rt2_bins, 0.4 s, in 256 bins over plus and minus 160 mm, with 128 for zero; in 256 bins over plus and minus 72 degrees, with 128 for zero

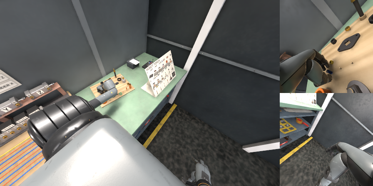R 293 -197 834, 1 1 -100, 100 0 1, 96, tips 17 -13 122, 29 106 123, 6 107 125, -18 107 121. L 309 672 841, -20 10 -97, 6 -99 -11, 21, tips 17 -28 123, 25 -65 124, 6 -66 124, -13 -40 67. Base. Head 40 52. Camera 108 49 1544, 48 40 -78, 64 -77 0

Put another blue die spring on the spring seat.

0 128 128 128 128 128 128 0 128 128 128 128 128 128 128 128 128 128 128 128 128 128 128 128 128 128 220 128 125 128 128 130 128 128 131 128 128 128 128 128 128 128 128 128
